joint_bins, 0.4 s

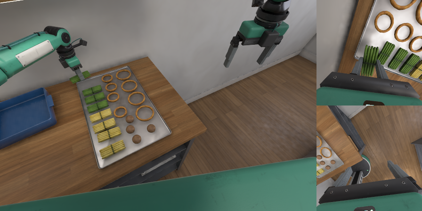R joints -21 131 24 115 124 -72 36, 489 -352 296, 0 0 -100, 0 -100 0, 110. L joints 85 34 -91 59 88 -84 -31, 759 317 83, 0 0 -100, -83 -56 0, 38. Torso joints 663. Base. Camera 130 -11 586, 60 -8 -80, -14 -99 0

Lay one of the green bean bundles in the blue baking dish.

127 128 128 129 127 129 128 255 129 150 128 146 128 127 181 85 130 128 128 128
